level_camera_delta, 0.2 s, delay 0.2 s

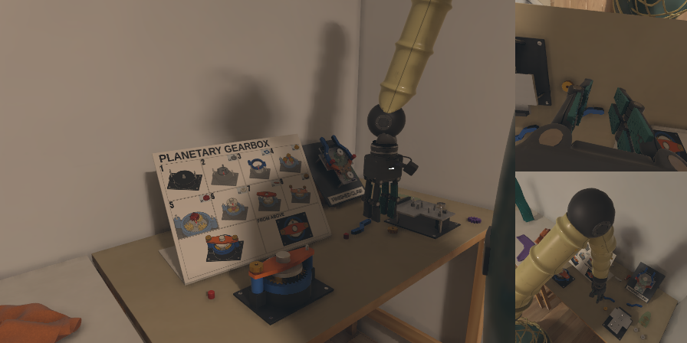R 302 344 868, -1 100 0, -90 -1 -43, 40. Base. Camera 431, -1 26 97, 100 3 0

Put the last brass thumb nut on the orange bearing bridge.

R558523548501485499500 B500500500
